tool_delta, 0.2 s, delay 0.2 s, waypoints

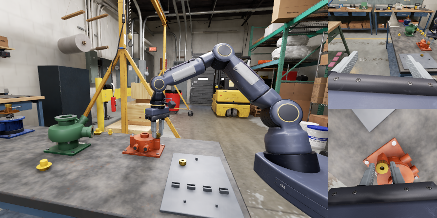R -24 229 671, 1 100 0, -67 0 -74, 34. L 409 -56 60, -95 24 21, 23 7 97, 110. Base. Camera 1145, 0 17 99, 100 -2 0

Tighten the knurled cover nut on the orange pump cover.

R500500501499500467484 L500500500 B500500500
